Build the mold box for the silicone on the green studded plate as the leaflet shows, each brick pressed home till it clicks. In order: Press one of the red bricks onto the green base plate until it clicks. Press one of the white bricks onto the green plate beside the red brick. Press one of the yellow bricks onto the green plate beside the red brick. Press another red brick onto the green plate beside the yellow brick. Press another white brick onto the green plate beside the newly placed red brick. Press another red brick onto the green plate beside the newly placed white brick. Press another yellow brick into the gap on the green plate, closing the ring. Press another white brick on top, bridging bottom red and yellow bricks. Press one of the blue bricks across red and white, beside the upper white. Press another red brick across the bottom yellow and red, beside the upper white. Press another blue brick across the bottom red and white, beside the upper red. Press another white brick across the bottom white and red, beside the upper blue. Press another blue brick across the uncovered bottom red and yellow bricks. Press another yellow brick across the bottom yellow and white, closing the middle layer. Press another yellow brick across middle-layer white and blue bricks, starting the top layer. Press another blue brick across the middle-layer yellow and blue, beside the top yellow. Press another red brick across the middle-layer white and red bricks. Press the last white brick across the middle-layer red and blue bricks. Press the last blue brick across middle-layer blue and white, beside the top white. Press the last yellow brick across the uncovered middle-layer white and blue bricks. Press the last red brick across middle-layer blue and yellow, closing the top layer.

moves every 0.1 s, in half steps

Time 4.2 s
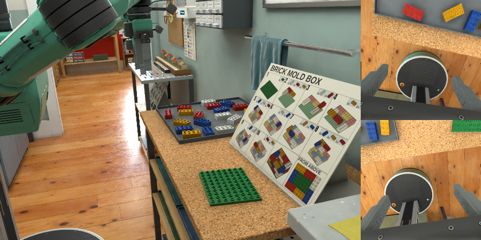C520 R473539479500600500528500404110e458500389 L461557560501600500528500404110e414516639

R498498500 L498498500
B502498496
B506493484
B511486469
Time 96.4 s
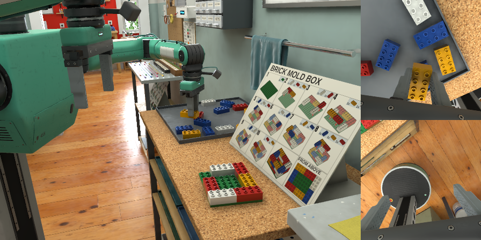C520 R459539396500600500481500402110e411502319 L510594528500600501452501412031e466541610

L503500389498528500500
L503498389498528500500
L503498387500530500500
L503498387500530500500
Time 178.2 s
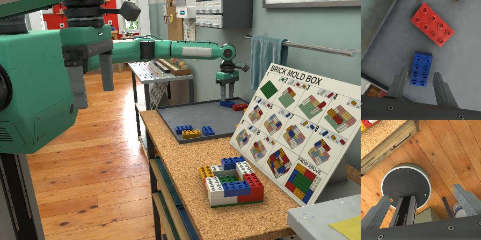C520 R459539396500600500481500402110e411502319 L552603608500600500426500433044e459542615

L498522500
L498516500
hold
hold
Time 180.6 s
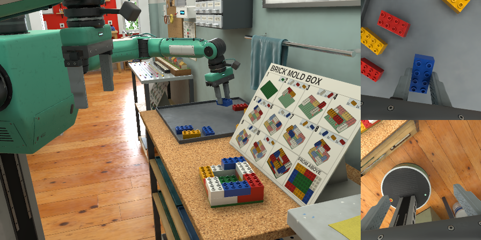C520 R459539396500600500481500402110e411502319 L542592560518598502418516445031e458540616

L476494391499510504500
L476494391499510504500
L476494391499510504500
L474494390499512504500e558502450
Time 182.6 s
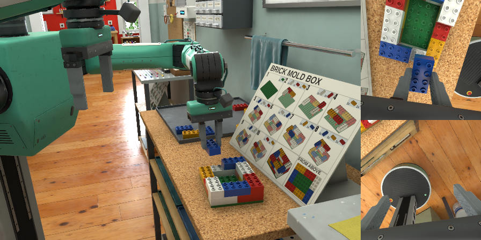C520 R459539396500600500481500402110e411503319 L518590447503600500402503479031e505541540

L484500438499510504500
L487506453499510504500
L490508467500508502500
L493510478500506502500
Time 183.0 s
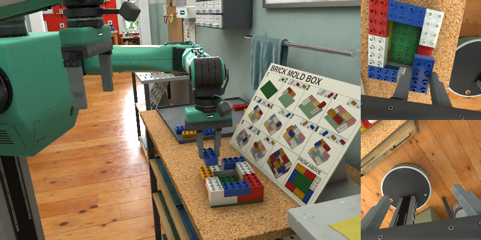C520 R459539396500600500481500402110e411503319 L516591436501600500401501486031e505542529

L495508488500504502500
L497508495
L498508500500502500500
L498508501
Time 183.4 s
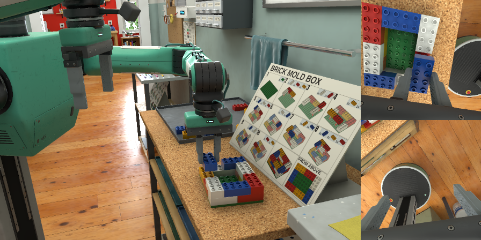C520 R459539396500600500481500402110e411503319 L515593434500600500401500488031e505544526

L498508501
L500506502
L499502504
L499500504
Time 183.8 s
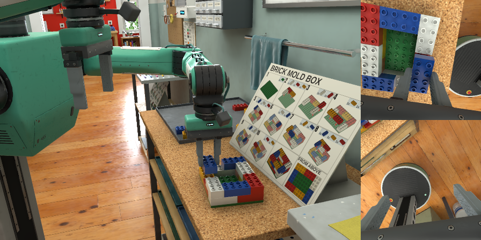C520 R459539396500600500481500402110e411503319 L515595434500600500401500489031e505544526

hold
hold
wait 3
L499498506
hold
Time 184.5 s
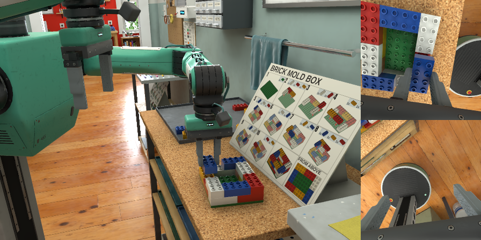C520 R459539396500600500481500402110e411503319 L515595434500600500401500488031e505545527

hold
hold
Re502492499 L498510501
L499520504500500498500
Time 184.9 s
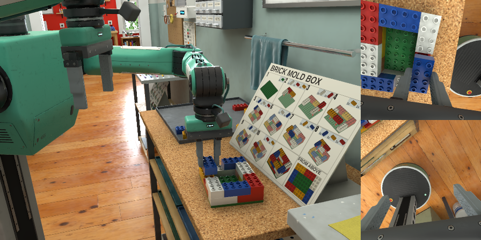C520 R459539396500600500481500402110e411503319 L515596434500600500401500488031e505545527

L500522502
L498522500
L499516498
L498516501
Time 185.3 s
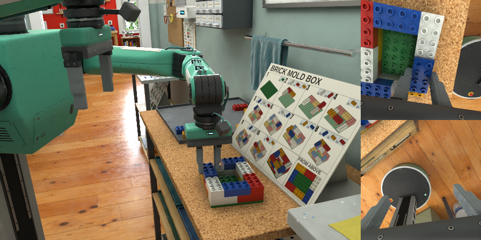C520 R459539396500600500481500402110e411502319 L515601434501600500401501488031e504547527

L500518502
L499522504
L499530504
L499540504
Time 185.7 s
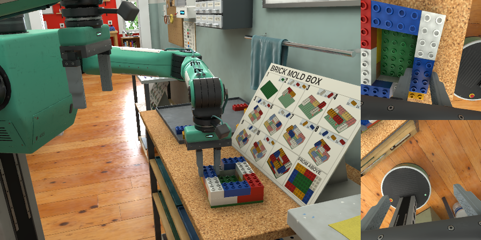C520 R459539396500600500481500402110e411502319 L515603434501600500401501488031e504548527

L499536504
L499534504
L499520504
L499508504
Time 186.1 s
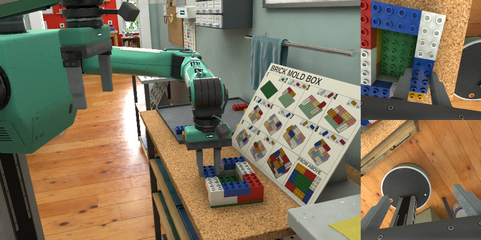C520 R459539396500600500481500402110e411502319 L515603434501600500401501488031e504548527

L499504504
hold
hold
hold
L500498502500500500500
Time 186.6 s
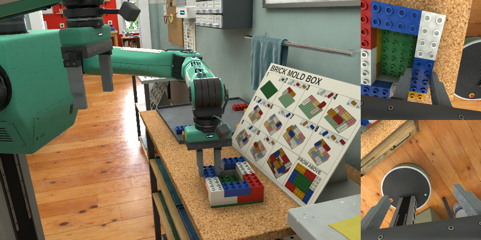C520 R459539396500600500481500402110e411502319 L515603434501600500401501488031e504548527

hold
hold
hold
L497498503500500500514
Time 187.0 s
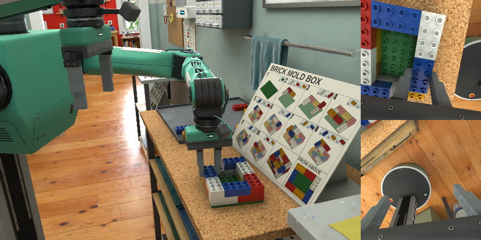C520 R459539396500600500481500402110e411502319 L516603434501600500401501488031e504548527

hold
L498498501
hold
hold
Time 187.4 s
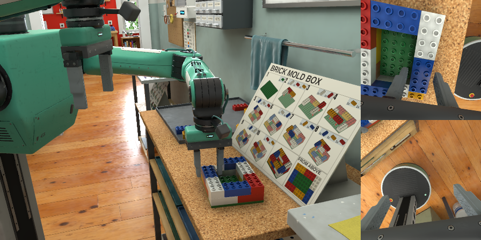C520 R459539396500600500481500402110e411502319 L515603434501600500401501488045e504548527

L497486503502500500500
L497470503
L499458506500498500500
L497452512500496500500
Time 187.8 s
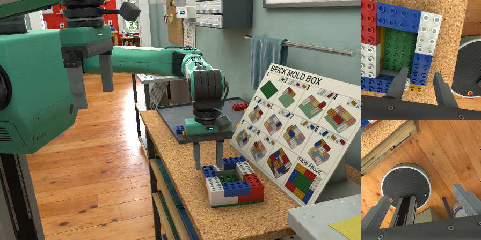C520 R459539396500600500481500402110e411502319 L515597435501600500401501488045e504546527

L496456526500488500500
L492466539500480500500
L492478556500472500500
L489484569500466500500
